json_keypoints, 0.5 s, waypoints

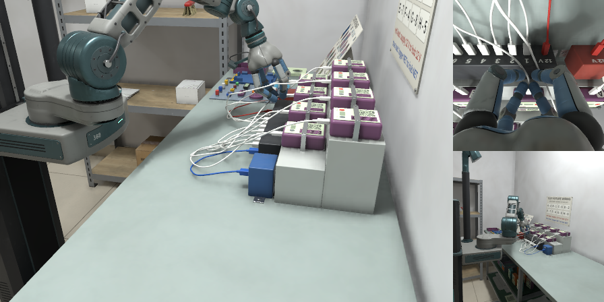R 570 351 911, 42 2 -91, 61 73 30, 16, tips 0 -21 157, 21 0 157, 0 14 158, -14 0 158. Base. Camera 744 -794 1276, -26 86 -44, 96 28 -1
{"arm": {"points": [519.0, 348.3, 1019.9, 559.0, 337.4, 905.8, 581.1, 364.0, 916.7], "thumb": [0.0, -21.3, 157.0], "index": [20.9, 0.0, 157.3], "middle": [0.0, 14.0, 157.6], "ring": [-14.3, 0.0, 157.9]}, "base": [0.0, 0.0, 0.000]}

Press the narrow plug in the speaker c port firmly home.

{"arm": {"points": [520.1, 347.4, 1019.5, 557.6, 333.5, 904.3, 584.5, 365.7, 917.5], "thumb": [0.0, -21.3, 157.4], "index": [20.2, 0.0, 156.8], "middle": [0.0, 21.6, 158.5], "ring": [-21.9, 0.0, 157.5]}, "base": [-0.2, 0.0, 0.001]}
